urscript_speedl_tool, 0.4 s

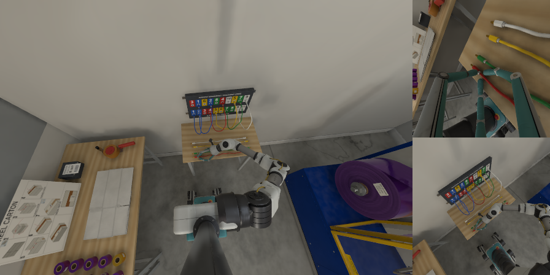R -59 1123 384, -73 68 -8, 68 73 7, 17, tips 0 -17 200, 13 5 199, -13 5 199. Base. Camera 1137, 0 89 45, 100 0 0

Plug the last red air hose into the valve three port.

speedl(in_tool([0.000, 0.000, 0.000, 0.00, 0.00, 0.00]), a=5)
rq_move(243)
set_thumb([0.000, 0.023, -0.002])
set_index([-0.034, -0.020, -0.016])
set_middle([0.032, -0.020, -0.015])
set_base([0.000, 0.000, 0.000])
